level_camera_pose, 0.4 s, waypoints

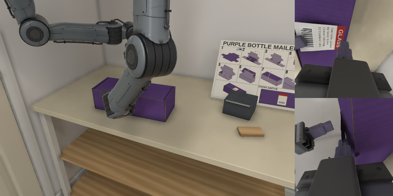R -94 439 910, 3 13 99, -5 99 -12, 0. L -62 407 1007, 6 98 18, 37 -19 91, 0. Base. Camera 567, -2 47 88, 100 3 0
R477610477503513599495599488000 L485602502506598518537481591000 B500500500

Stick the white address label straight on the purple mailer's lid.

R476610477503513599495599487000 L485611502506599516537483591000
